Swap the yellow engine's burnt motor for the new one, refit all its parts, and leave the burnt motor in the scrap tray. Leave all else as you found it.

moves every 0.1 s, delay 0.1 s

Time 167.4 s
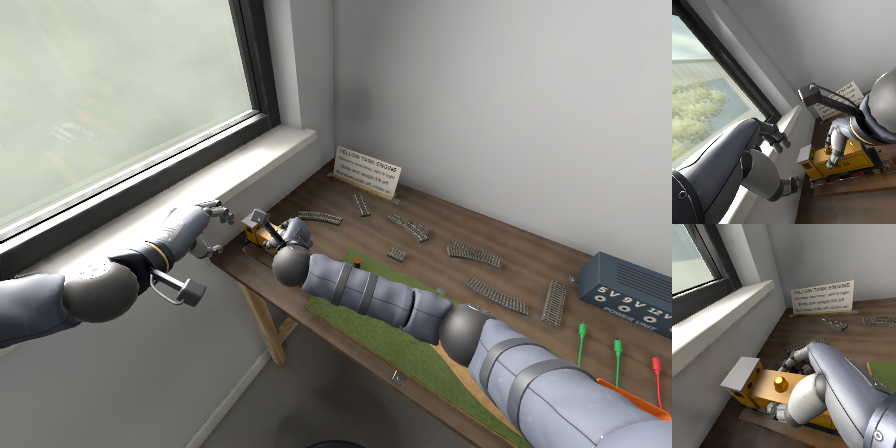C546 R468629369436564542556500583041t515514624i521570626m504570625r488570622l473570609e559608298 L449600344514582555480557420043t515482625i524424625m506425625r490460566l478461560e370555257

Rt500498500i500502500m500502500r500502500l500502500
Rt500497500i500504500m500503500r500504500l500504500
R501498500t500496500i500504500m500504500r500505500l500505500
R502488498t500490500i500515500m500514500r500515500l500517500
R504478497501500500500t500487500i500519500m500519500r500517500l500520498e505493506
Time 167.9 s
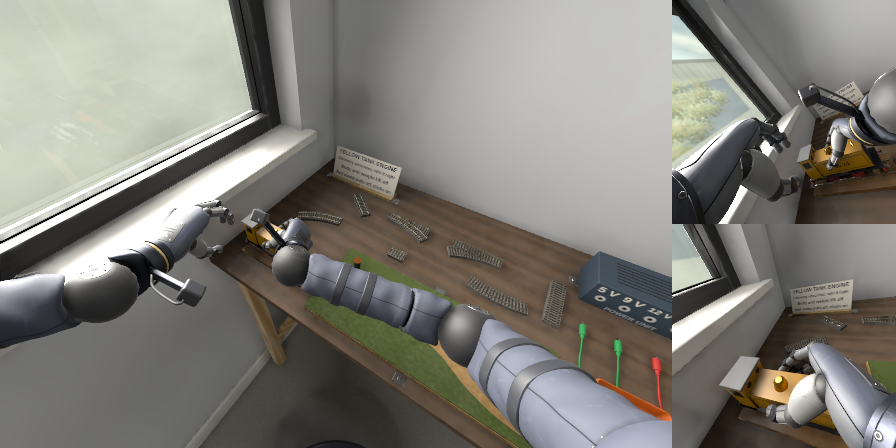C546 R468629369436565542556501583049t515510625i521574626m504574626r488574622l473574609e559608298 L449600344514582555480557420043t515482625i524424625m506425625r490460566l478461560e370555257

R507473495t500492500r500515499e508492507
R511472493500501500500t500498499i500507499l500506498e510494506
R523475489500503500500e517498502
R535478486500505500500t500501500e525501498
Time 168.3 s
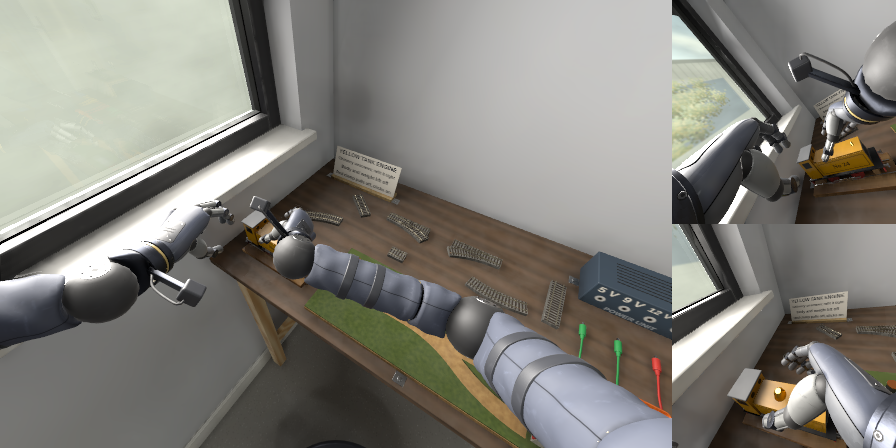C546 R471618367437564543557500582077t515500625i521592626m504592626r488592622l473592608e562606300 L449600344514582555480557420043t515482625i524424625m506425625r490460566l478461560e370555257

R541481484500506500500e529502495
R544483484500506500500e530502493 L502500500t500495500i500504500m500504500
R545484484500506500500e531501492 L509501502498496500500t500494499i499503499m500502499r500500499l501500499
R545486485500507500500e531500492 L519503505495492500500t500497500i500503500m500503500r500499500l501500500
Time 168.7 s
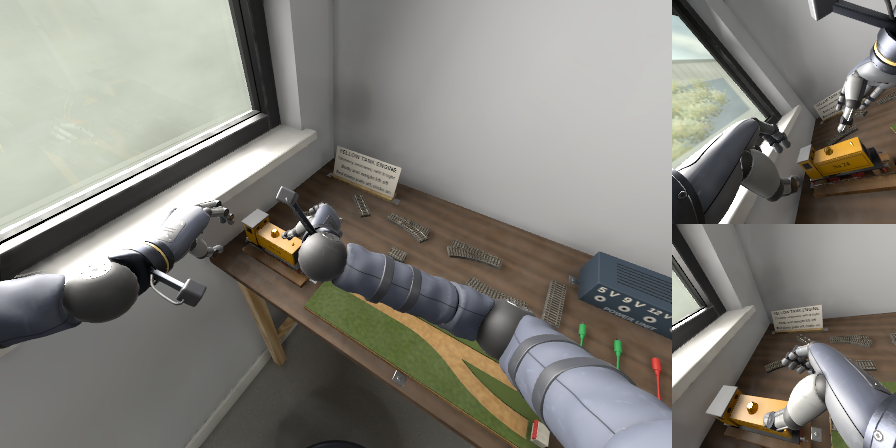C546 R489609360441564549563500577077t515501625i521592625m504593626r488593621l473594607e574606299 L449600344514582556480557420041t515482625i524425625m506425625r490460566l478461560e370555258

R547488487500507500500e532500490 L530504508492489500500t500494499i499503500m500503500r500500499l500500499
R549492489500507500500e533499487 L536504510491487499500t501486497i499507499m500507499r500500497l500499498
R550496491500508500500e534498484 L539504510490485500500t500497500i500502500m500501500r499500500l500499500
R550498492500508500500e535497482 L539505510490485500500t499505501i501498501r500500501l500500501
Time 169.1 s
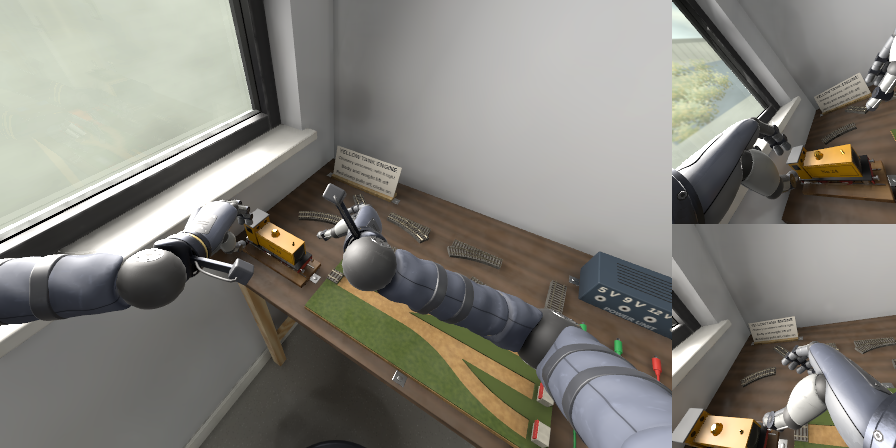C546 R510604354446564555571500570077t515501625i521592625m504593626r488593621l473594607e589606294 L461602347507587548494548413028t516473623i523430625m506430625r490460565l479461559e379556279

R550499493500508500500e536496480 L538504509490485500500i501496501
R550500494500508500500e536494479 L538505509490485500500
R549501494500508500500e536492477 L538506510490485500500
R549501495500508500500e535489475 L537507509490485500500
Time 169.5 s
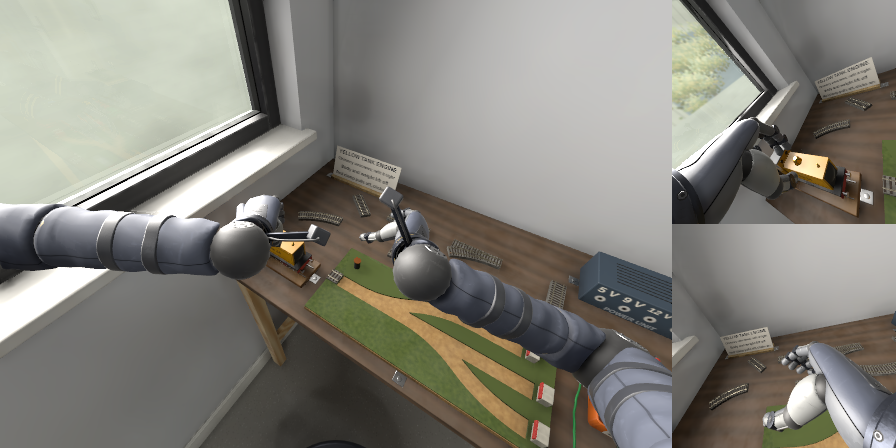C546 R532603352453564561579500561077t515501625i521592625m504593626r488593621l473594607e605604285 L477605351497594534515534407033t515477624i524429626m506429625r490460566l478461560e402557304

R549500495500508500500e534486473 L536508508491485499500
R549500494499507500500e534483471 L534511508492484498500
R549500493500507500500e533480470 L531514506493484497500
R549501494500508499500e532477470 L529515506495484497500e544512509
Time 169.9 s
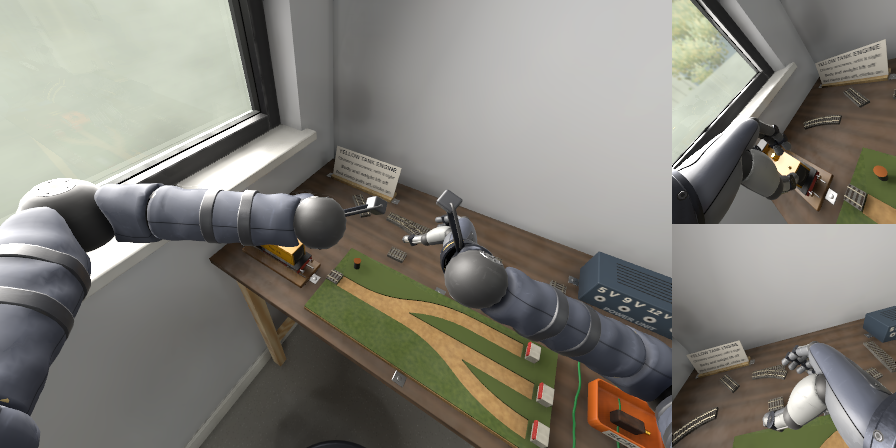C546 R555603349460564566586500551077t515501625i521592625m504593626r488593621l473594607e621598273 L493609354493598519538520410034t515478624i524428626m506429625r490460566l478461560e426561315

R549500494500508500500e529473470 L528517506495483497500e543504506
R549500494500508500500e528469469 L528518505495483496500e542501504
R549500494500508500500e525464470 L527518505496483496500e540500502
R549500495500508500500 L526519505496483496500e540503499
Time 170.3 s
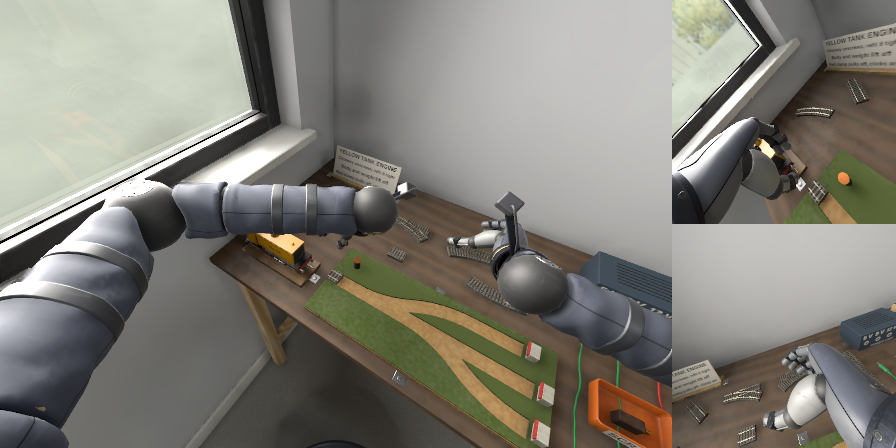C546 R577603347469564570591500541077t515501625i521592625m504593626r488593621l473594607e635586259 L506616356494600508561510421034t515478624i524428626m506429625r490460566l478461560e445564318

R548500495500508500500 L525519505496484496500
R545500494500507500500 L522520504496485496500
R536500495500505499500 L514521503497489498500
R524500497500504499500 L506520502499493499500
